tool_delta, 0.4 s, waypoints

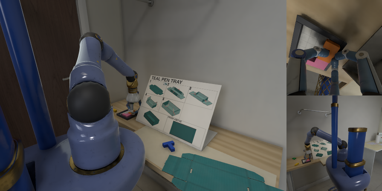R -73 421 887, 1 100 0, 72 -1 -69, 11, tips 0 -22 133, 7 6 132, -7 6 133. Base. Camera 439, -1 32 95, 100 3 0

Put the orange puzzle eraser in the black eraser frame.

R501502503500500501489t500508495i499494498m501494497 B500500500
